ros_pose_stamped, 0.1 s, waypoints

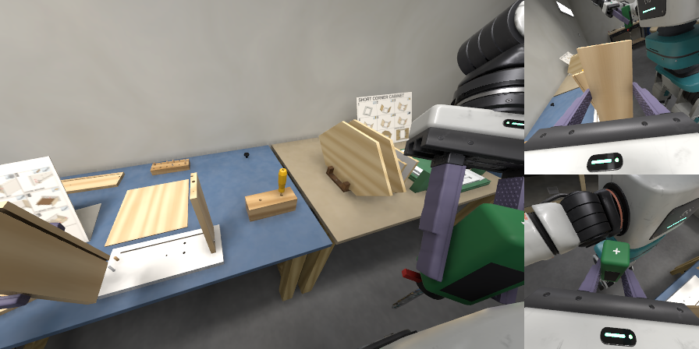R 158 -240 375, -54 46 -70, 64 77 1, 42. L 380 277 286, -4 -96 -28, -98 9 -19, 95. Base. Camera 151 -26 566, 73 -23 -64, -30 -95 0
right_pose: {position: {x: 0.1584, y: -0.2404, z: 0.3745}, orientation: {x: -0.315, y: -0.867, z: -0.134, w: 0.362}}
right_gripper: {position: 0.0417}
left_pose: {position: {x: 0.3796, y: 0.2765, z: 0.2862}, orientation: {x: 0.493, y: -0.628, z: 0.459, w: 0.390}}
left_gripper: {position: 0.0946}
base: {forward: 0.0000, left: 0.0000, turn_left: 0.000}

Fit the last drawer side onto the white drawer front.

right_pose: {position: {x: 0.1585, y: -0.2407, z: 0.3759}, orientation: {x: -0.311, y: -0.869, z: -0.132, w: 0.362}}
right_gripper: {position: 0.0317}
left_pose: {position: {x: 0.3753, y: 0.3245, z: 0.2580}, orientation: {x: 0.534, y: -0.566, z: 0.443, w: 0.445}}
left_gripper: {position: 0.0846}
base: {forward: 0.0009, left: 0.0000, turn_left: 0.000}
